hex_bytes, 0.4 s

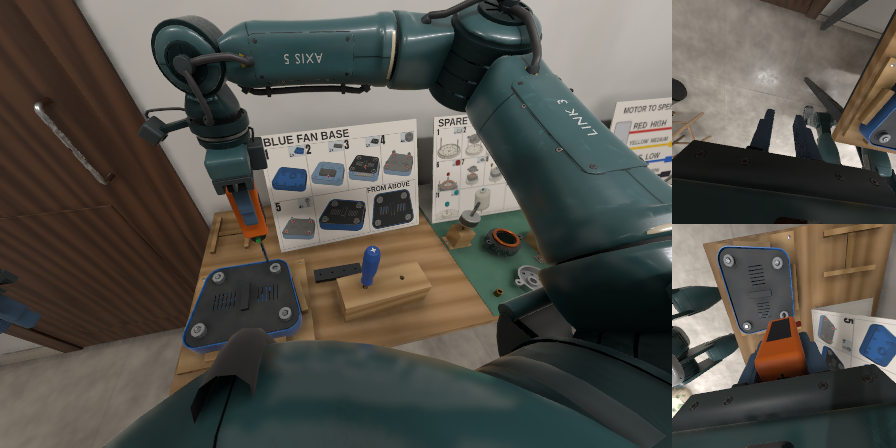R -147 254 286, -1 100 0, -30 0 96, 42. L -502 355 134, -1 100 -1, 98 1 21, 27. Base. Head -19 46. Camera 501, 0 72 70, 100 0 0

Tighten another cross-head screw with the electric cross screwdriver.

B9F86C8157F27F086AB8D800800800800800800C09800800800800800
